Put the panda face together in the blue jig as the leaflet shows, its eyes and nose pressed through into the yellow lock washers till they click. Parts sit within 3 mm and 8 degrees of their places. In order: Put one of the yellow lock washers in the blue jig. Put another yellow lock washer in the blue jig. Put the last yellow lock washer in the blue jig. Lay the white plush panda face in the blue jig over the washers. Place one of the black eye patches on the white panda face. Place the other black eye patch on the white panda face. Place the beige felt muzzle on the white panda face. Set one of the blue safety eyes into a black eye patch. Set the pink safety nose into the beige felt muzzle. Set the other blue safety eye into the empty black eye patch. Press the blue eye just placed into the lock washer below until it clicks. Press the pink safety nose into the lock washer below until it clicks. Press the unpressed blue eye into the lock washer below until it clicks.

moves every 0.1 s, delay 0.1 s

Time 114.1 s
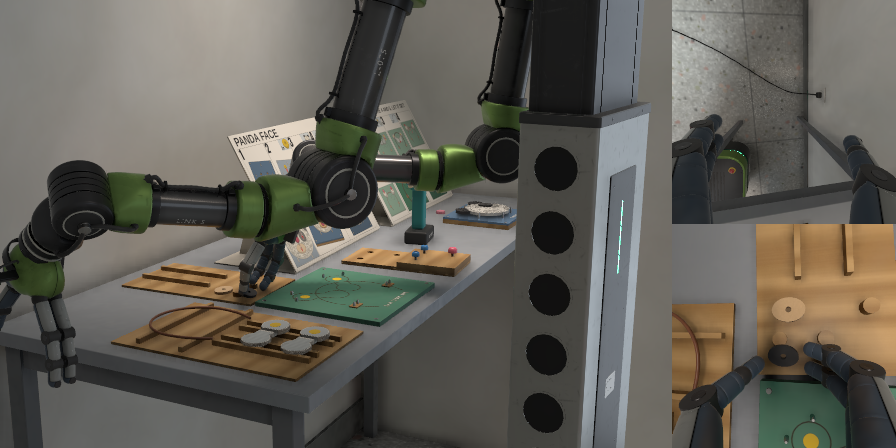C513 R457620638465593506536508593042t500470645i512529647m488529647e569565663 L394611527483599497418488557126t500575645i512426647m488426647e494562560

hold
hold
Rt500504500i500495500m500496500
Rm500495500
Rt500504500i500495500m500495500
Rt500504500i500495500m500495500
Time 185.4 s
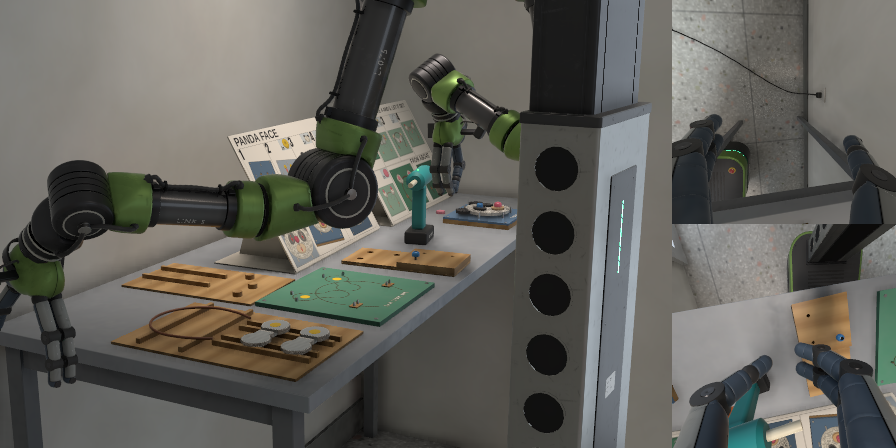C513 R552591711503600491449494414024t500479645i512520647m488520647e598562643 L394611527483599497418488557126t500575645i512426647m488426647e494562560

R467526452500493504500
R469529457500495505500
R473531465500497505500
R479532472500498505500
R486530482
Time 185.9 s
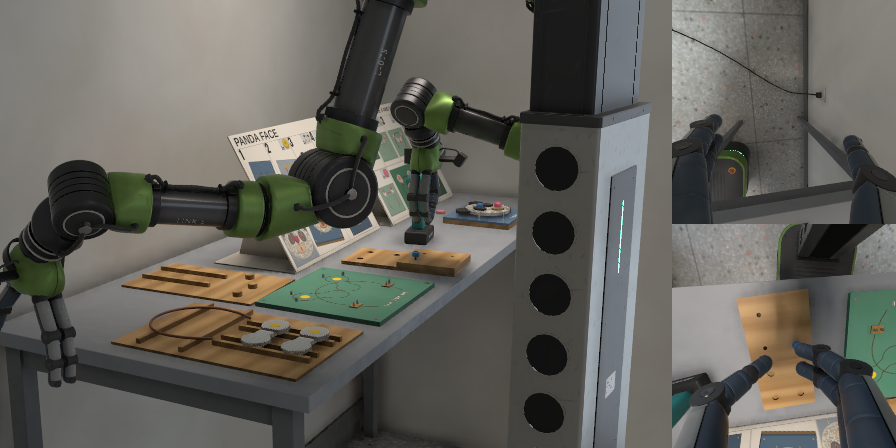C513 R539602692500600492456493410024t500479645i512520647m488520647e611559652 L394611527483599497418488557126t500575645i512426647m488426647e494562560

R493526489499499503500
R497517495
hold
hold
hold
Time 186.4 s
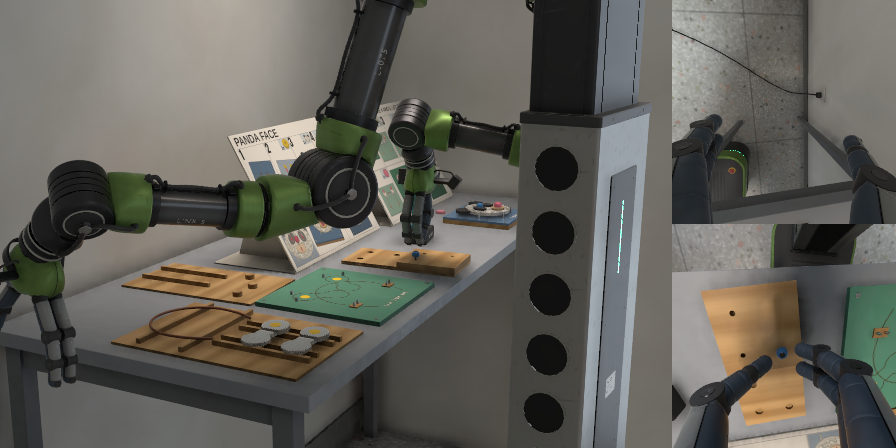C513 R536611688497600492458491410024t500479645i512520647m488520647e613559655 L394611527483599497418488557126t500575645i512426647m488426647e494562560

hold
hold
hold
R501500501
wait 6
R500505503501500500500
R499509505
R499513505
R500514503
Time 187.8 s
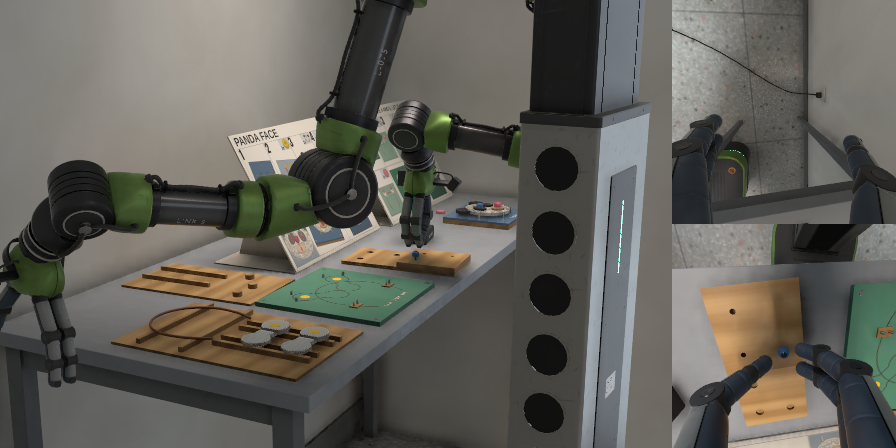C513 R535612689497600492458492410024t500479645i512520647m488520647e613559655 L394611527483599497418488557126t500575645i512426647m488426647e494562560

R501513501
R501511500
R501509500
R501507500
hold
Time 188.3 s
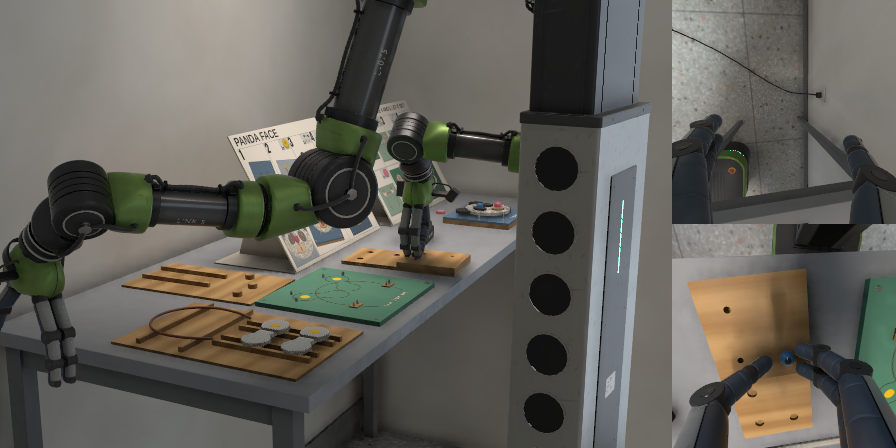C513 R535618690497600492458492410024t500479645i512520647m488520647e612559655 L394611527483599497418488557126t500575645i512426647m488426647e494562560

hold
hold
Rt500503501i500494500m500495500
Rt500504500m500494499
Rt500505500i500494499
Rt500505500i500493500m500494500
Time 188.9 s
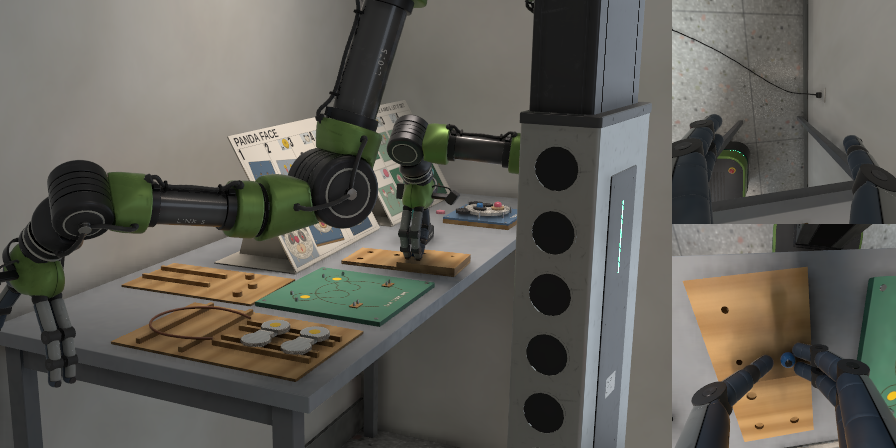C513 R535619690497600492458492410019t500481646i512516647m488517647e612559655 L394611527483599497418488557126t500575645i512426647m488426647e494562560

Rt500505500i500494499
Rt500505500i500495500m500496500
Rt500505500i500494500m500495500
Rt500502499i500498499m500498499
Rt500506497i500495497m500495498
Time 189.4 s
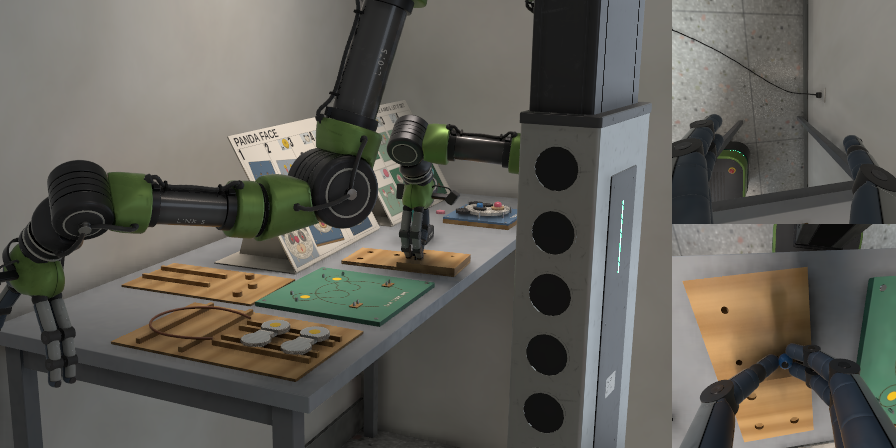C513 R535619690497600492458492410008t500486646i512510647m488512647e612559655 L394611527483599497418488557126t500575645i512426647m488426647e494562560

Rt500510495i500492496m500492496
Rt500511495
Ri500491497m500492497
Rm500492497
Rt500509497
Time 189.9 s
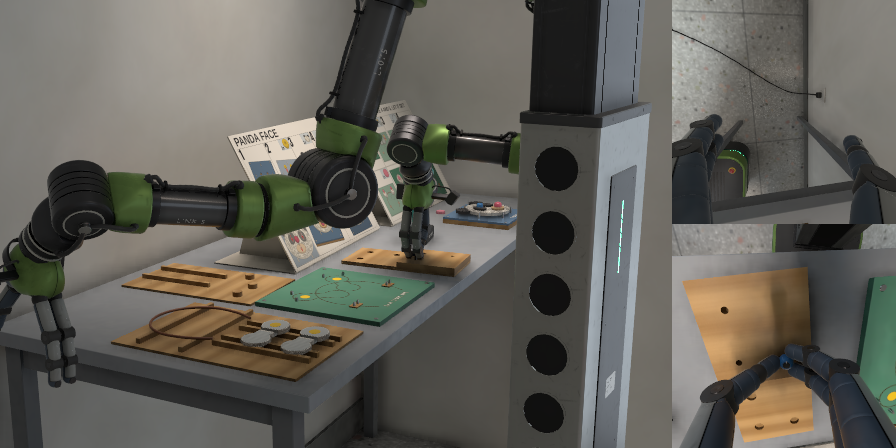C513 R535619690497600492458492410005t500488645i512510647m488511646e612559655 L394611527483599497418488557126t500575645i512426647m488426647e494562560

Ri500491496
hold
R501499501
R501492501
R502483501
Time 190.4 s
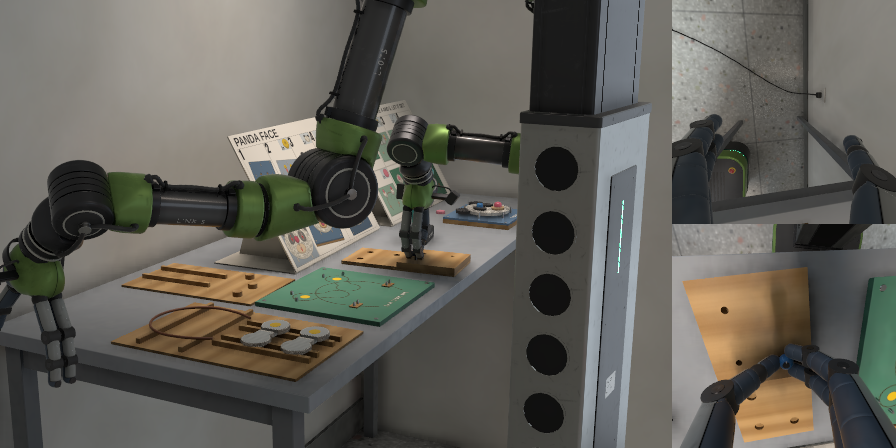C513 R535619690497600492458492410005t500488645i512509647m488511646e612559655 L394611527483599497418488557126t500575645i512426647m488426647e494562560

R504470504500501500500
R509462509499501499500
R518459520498502498500
R528461531498503497500
R535466540497504496500
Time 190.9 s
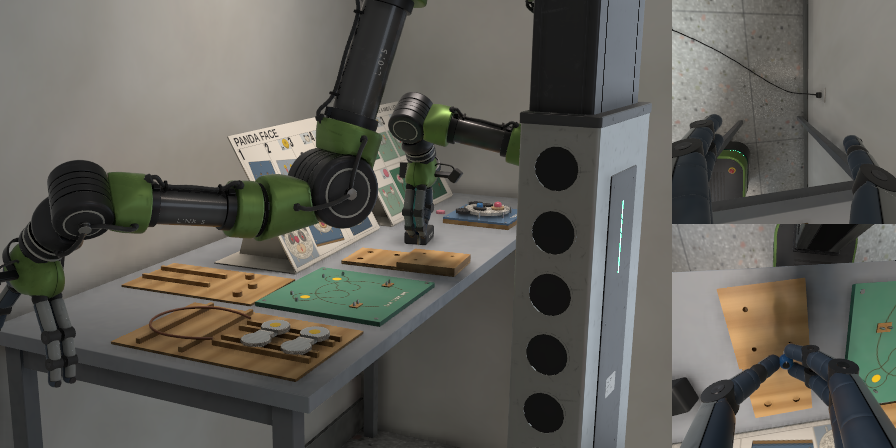C513 R537606693497600491457491410005t500488645i512509647m488511646e612559652 L394611527483599497418488557126t500575645i512426647m488426647e494562560

R538473546498503495500
R539479550498503495500
R540484553498503496500
R539488555499502497500
R537491556499501497500
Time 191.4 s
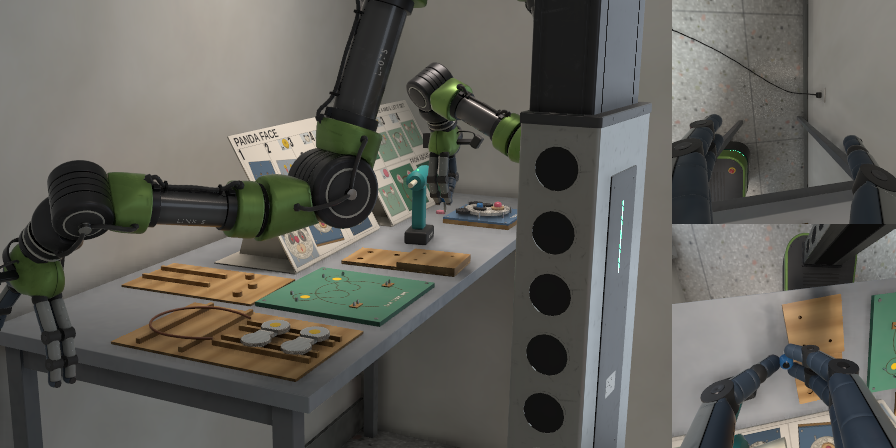C513 R553595712502599487451490413005t500488645i512509647m488511646e598561643 L394611527483599497418488557126t500575645i512426647m488426647e494562560

R535494558500500498500
R533497560501500500500
R530500561502499502500
R527503563502498503500
R524506563503498503500
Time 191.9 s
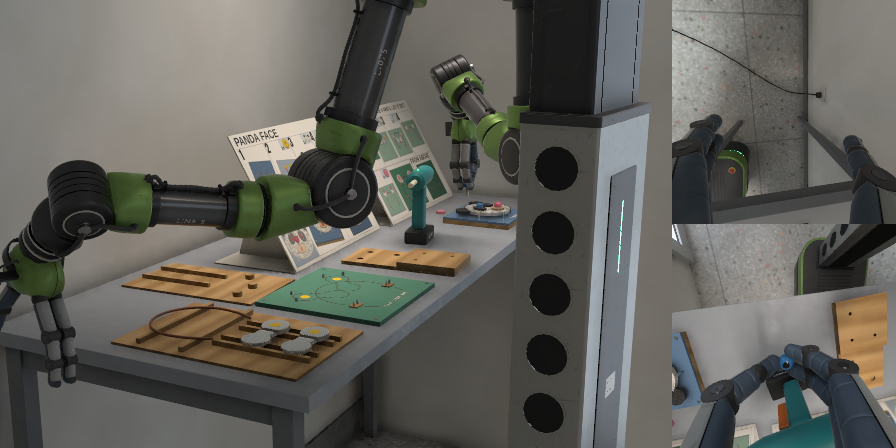C513 R567592737503599486451489414005t500488645i512509647m488511646e583565653 L394611527483599497418488557126t500575645i512426647m488426647e494562560

R523508564503498503500
R522511563504500503500
R522512563504501503500
R522513562503502502500
R521513563503503502500
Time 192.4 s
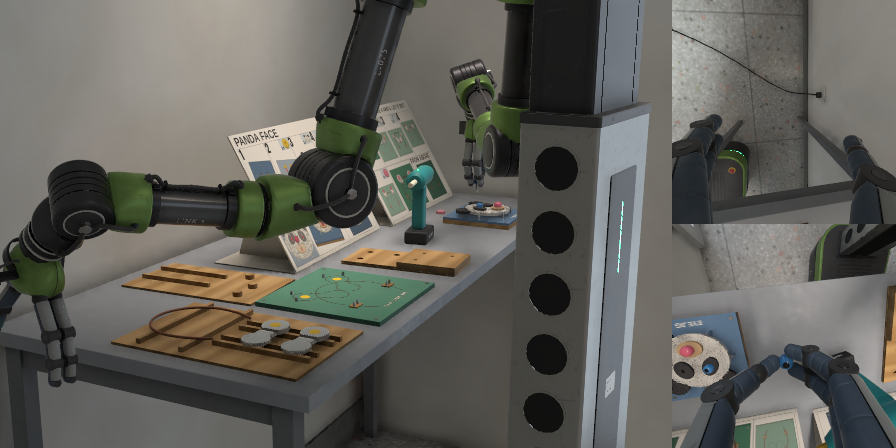C513 R577596764498599489452489413005t500488645i512509647m488511646e578565674 L394611528483599497418488557126t500575645i512426647m488426647e494562560

R521512563503504501500
R521511562
R519507559502500500500
R517505555502497500500
R512507547502494500500
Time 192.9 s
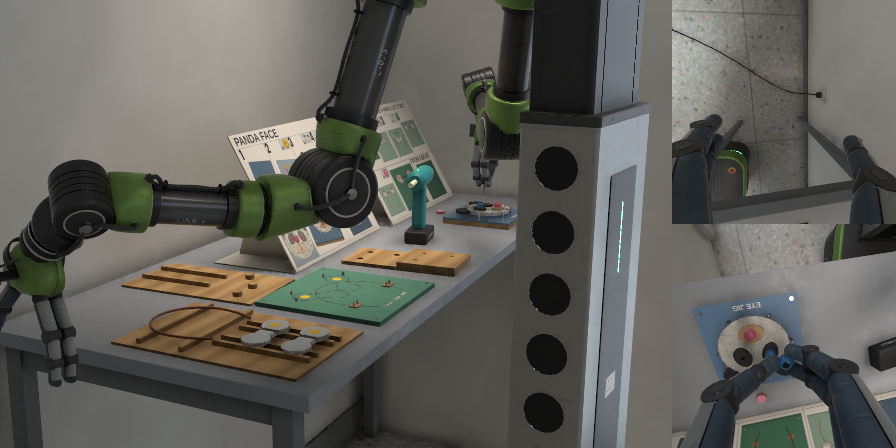C513 R586601791496600491449490414005t500488645i512509647m488511646e579560696 L394611528483599497418488557126t500575645i512426647m488426647e494562560

R509512537502492500500
R505517524501494501500
R502519513501496501500
R500515505
hold
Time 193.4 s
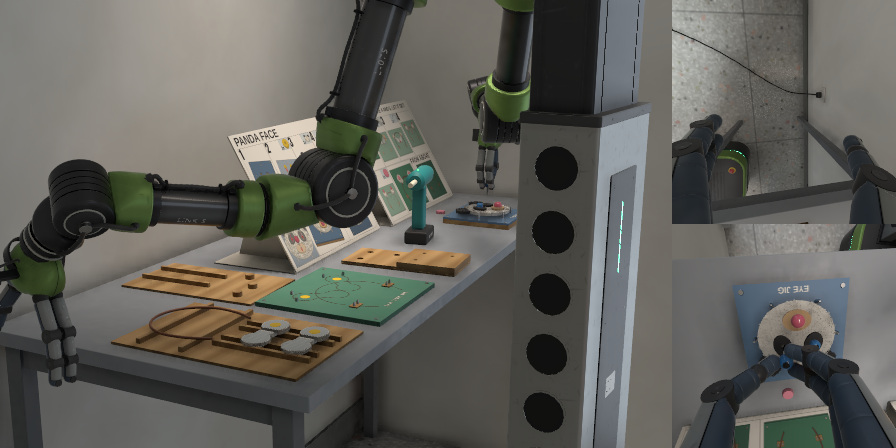C513 R589606806496600492457491410005t500488645i512509647m488511646e581554709 L394611528483599497418488557126t500575645i512426647m488426647e494562560

hold
hold
hold
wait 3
R500499498
hold
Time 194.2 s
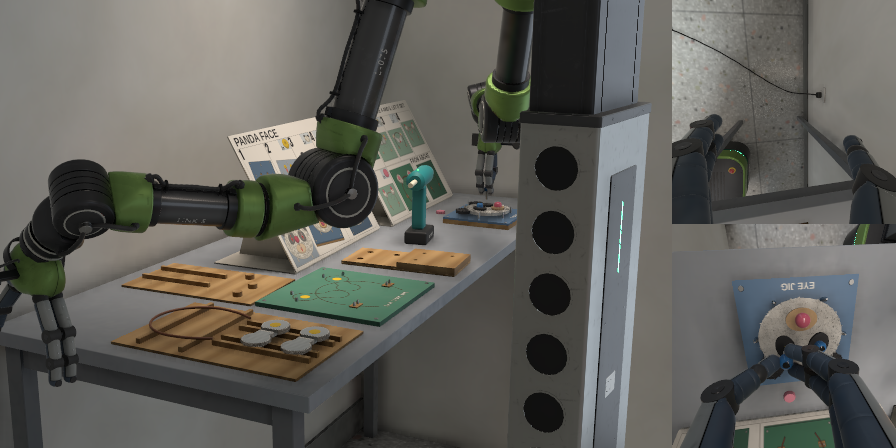C513 R589608807496600492457492410005t500488645i512509647m488511646e581554709 L394611528483599497418488557126t500575645i512426647m488426647e494562560

hold
hold
R500501498504500501500
R499502497507500502500
R500503496
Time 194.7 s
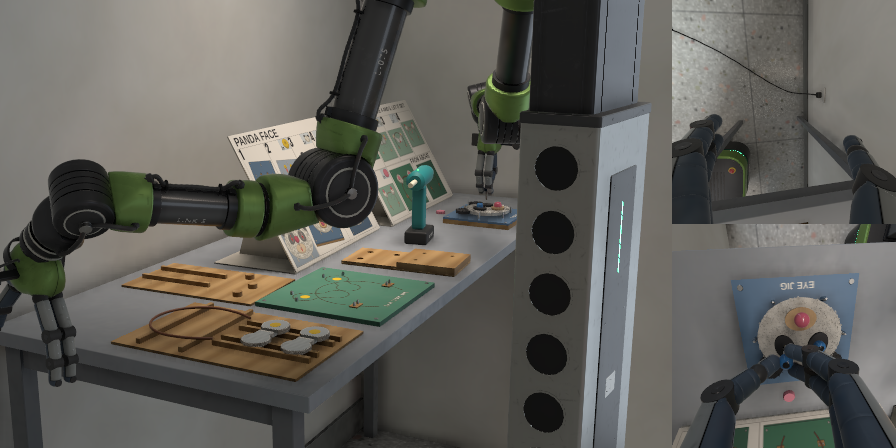C513 R589609807496600495457493410005t500488645i512509647m488511646e581555708 L394611528483599496418488557126t500575645i512426647m488426647e494562560

R500503497
R501504499
R501505499
R501504499
R501503499
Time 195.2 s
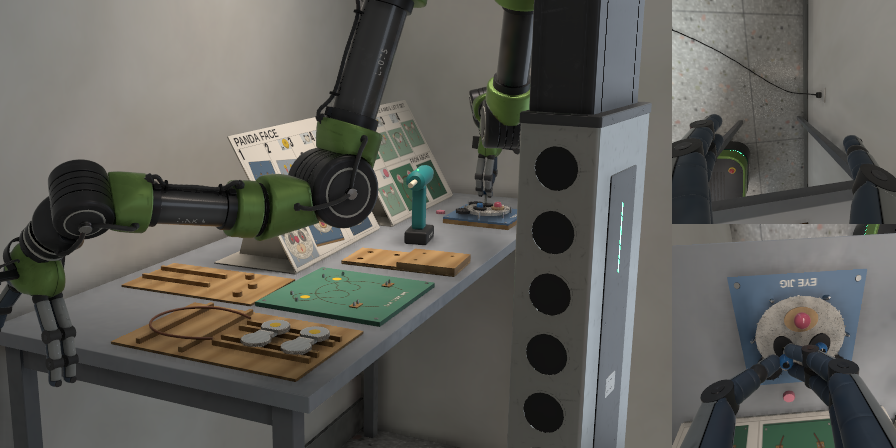C513 R589610806494600499458496410005t500488645i512509647m488511646e581557705 L394611528483599497418488557126t500575645i512426647m488426647e494562560

R500503499
hold
R500501500
R501500500
hold
hold
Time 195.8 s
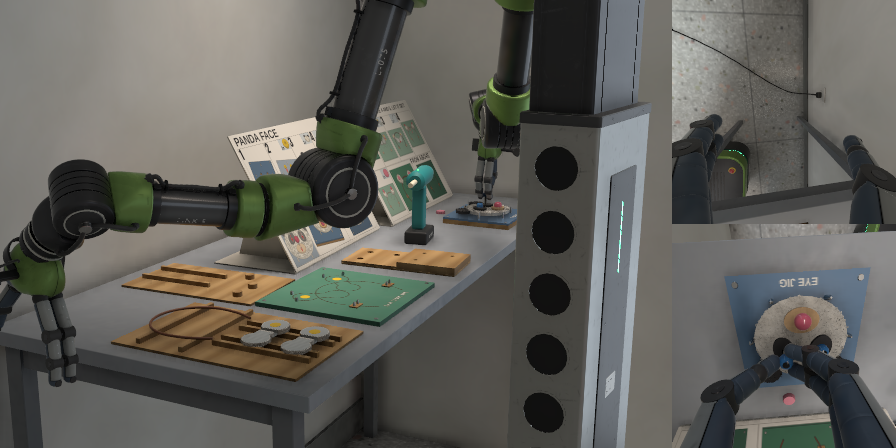C513 R588612806494600498457496410005t500488645i512509647m488511646e581557705 L394611528483599497418488557126t500575645i512426647m488426647e494562560

hold
R501499500
R501500501
R501501502
R501502501
R500503500
R500503500
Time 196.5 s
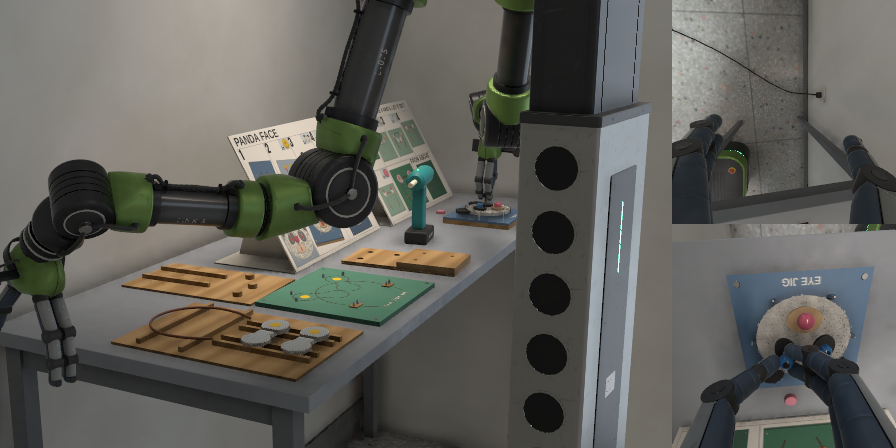C513 R589612807494600498457496410005t500488645i512509647m488511646e581556705 L394611528483599497418488557126t500575645i512426647m488426647e494562560

R500503500
R500502500
R501502499
R501502499
R501502499
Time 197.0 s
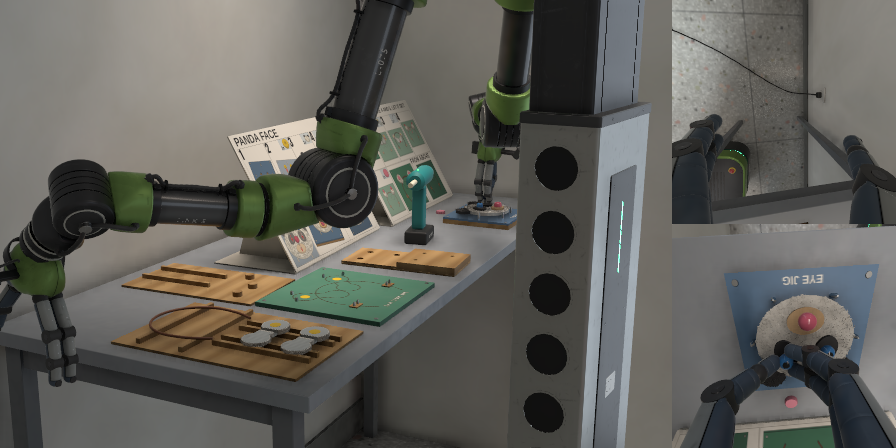C513 R589614807494600498457496410005t500488645i512509647m488511646e581556706 L394611528483599497418488557126t500575645i512426647m488426647e494562560

hold
hold
hold
Rt500506498i500493497m500493497
Rt500502499i500498499m500498499
Rt500499500i500501500m500501500
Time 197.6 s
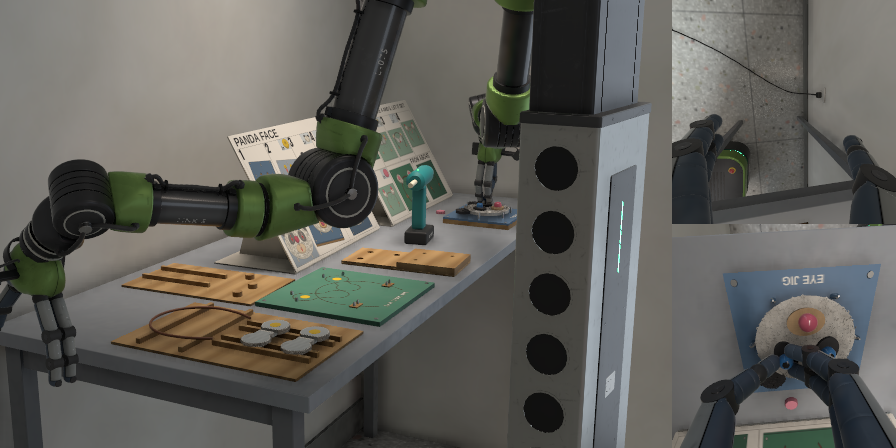C513 R589614807494600498457496410005t500487645i512509647m488511646e581556705 L394611528483599497418488557126t500575645i512426647m488426647e494562560

Rt500498500i500502500m500502500
Rt500497500i500503500m500503500
Rt500496500i500504500m500504500
Rt500495500i500508500m500506500
Rt500498500i500506500m500504500
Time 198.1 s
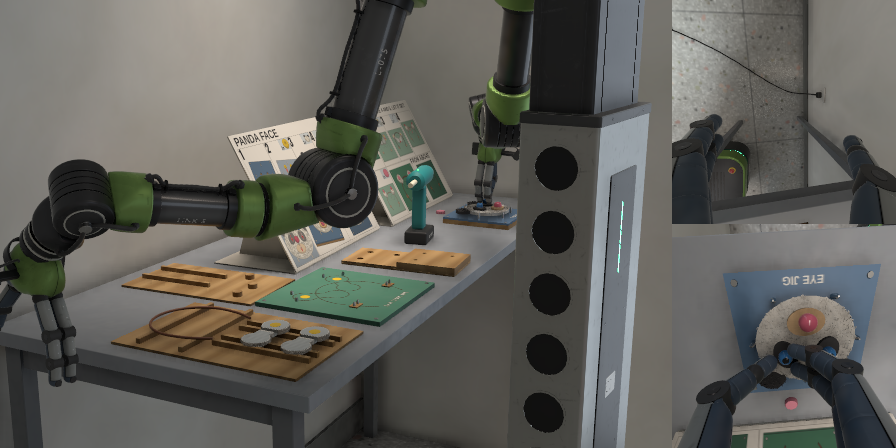C513 R589614807494600498457496410014t500483645i512513647m488515647e581556705 L394611528483599497418488557126t500575645i512426647m488426647e494562560

Rt500499500
Ri500501500
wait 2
R500493498t500501500i500498500m500498500
R499487497501500499500t500506498i500495498m500495498
R497487492501500497500t500502499i500498499m500498499
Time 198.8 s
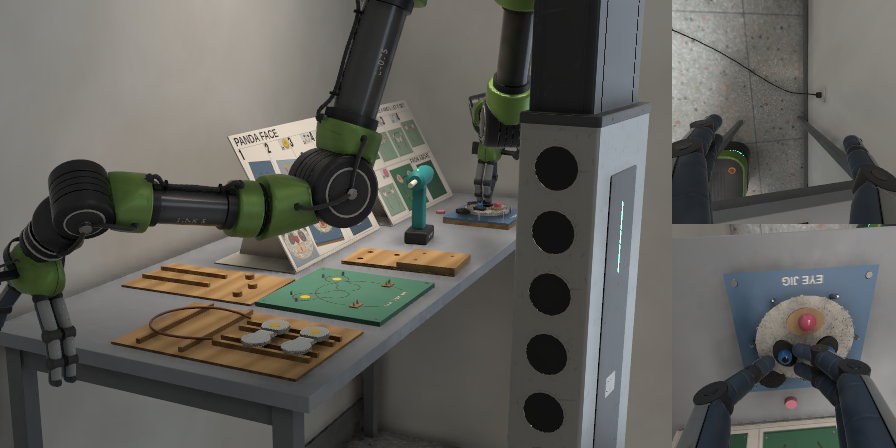C513 R589613807494600499457496410018t500482645i512517647m488517647e581556705 L394611528483599497418488557126t500575645i512426647m488426647e494562560

R494492487501500495500t500507498i500494498m500495498
R494499487501500496500t500500501i500500501m500500501
R496503491501500497500t500504499i500497499m500497499
R499507495t500496501i500502501m500502501
R500507499t500497501i500502501m500502501
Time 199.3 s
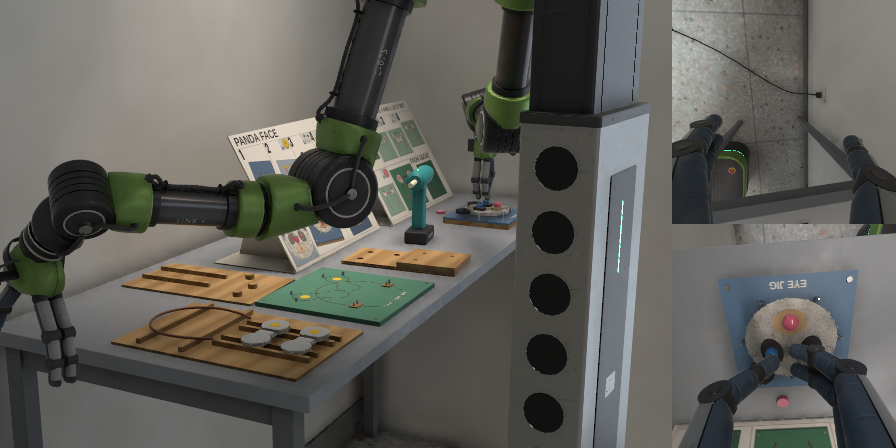C513 R587611803500600500457500410009t500487644i512513645m488513645e579558700 L394611528483599497418488557126t500575645i512426647m488426647e494562560

R501507500
R501507501
R501509501t500497502
R501510501499500500500t500495502
R501510500t500494503
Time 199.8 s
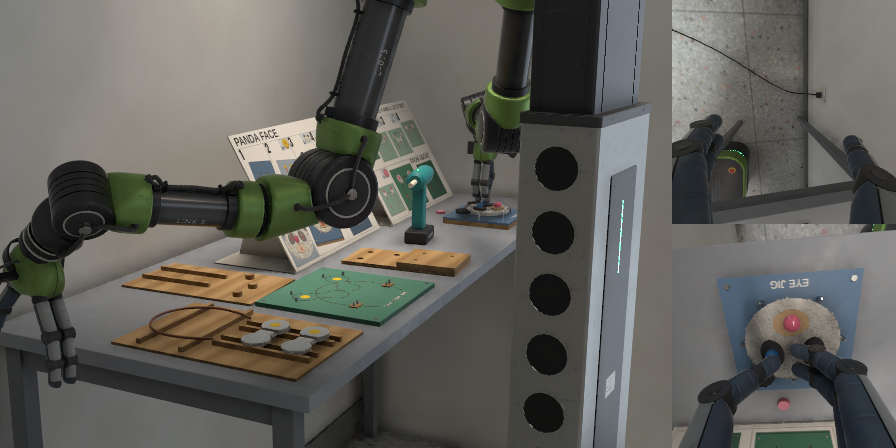C513 R587613803500600501457501410010t500488643i512515647m488515646e579558700 L394611527483599497418488557126t500575645i512426647m488426647e494562560

Rt500492503
Rt500491504
Rt500490504
Rt500489505
Rt500488505
R500505497t500487505
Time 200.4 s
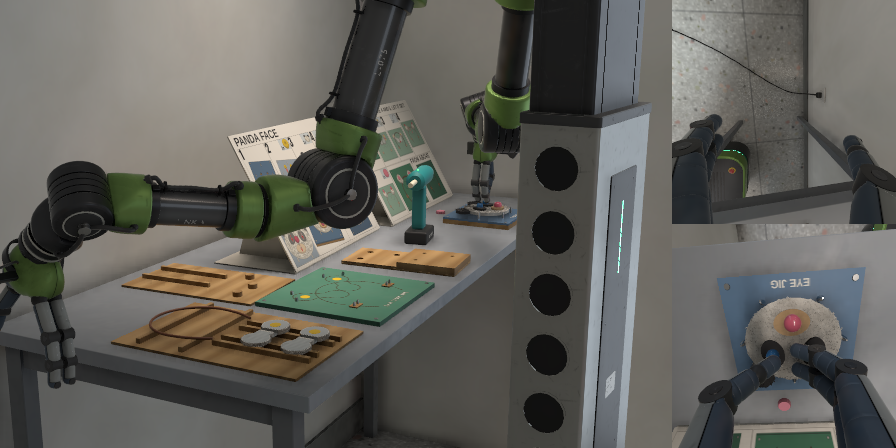C513 R587613803501600502457502410010t500488644i512515647m488515647e579558701 L394611527483599497418488557126t500575645i512426647m488426647e494562560

R500502496t500487505
R500499496t500487504
R500498497t500489503
R503498503t500492502
R506498509t500496501
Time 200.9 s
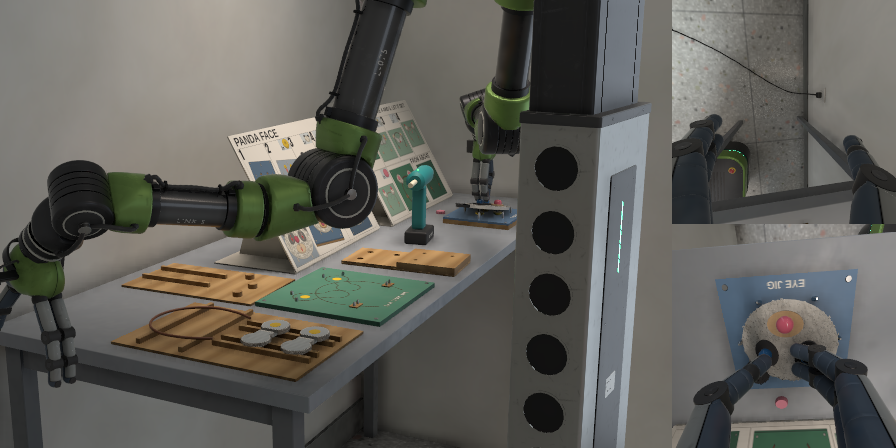C513 R586612802501600501457501410022t500476648i512515647m488515647e579559700 L394611528483599497418488557126t500575645i512426647m488426647e494562560

R508500513t500502499
R508503514t500508498
R505507509t500509497
R503508505
hold
